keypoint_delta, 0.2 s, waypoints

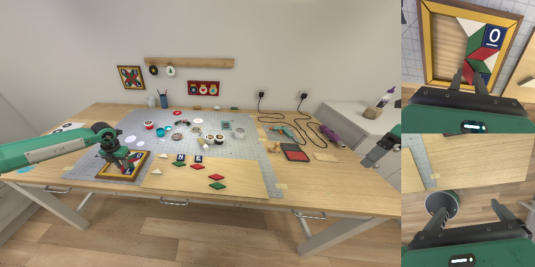R 536 299 250, 0 100 0, 100 0 -3, 110. L -384 529 424, 0 100 0, 99 0 -11, 29. Base. Camera 562, 0 61 79, 100 0 0

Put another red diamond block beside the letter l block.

R500500500 L502501499496499500506499499 B500500500
